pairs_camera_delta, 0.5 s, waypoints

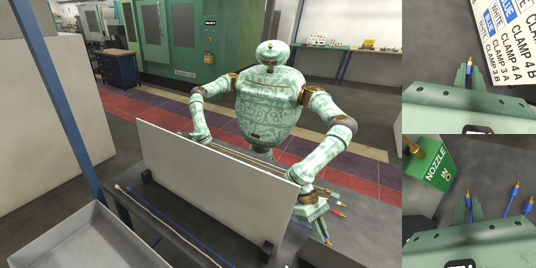R -125 146 994, -63 65 42, 4 -51 86, 15. L 408 343 659, 34 94 -9, -86 27 -43, 15. Base. Camera 701, -1 -86 -52

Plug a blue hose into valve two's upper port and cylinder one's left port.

R: position x=+131 y=-98 z=+92 rotation rx=+0.6 ry=-1.9 rz=-0.9 grip=-8 | L: position x=+81 y=-113 z=+122 rotation rx=+0.6 ry=-9.2 rz=-5.4 grip=-7 | base forward=+0 left=+0 turn_left=+0.0
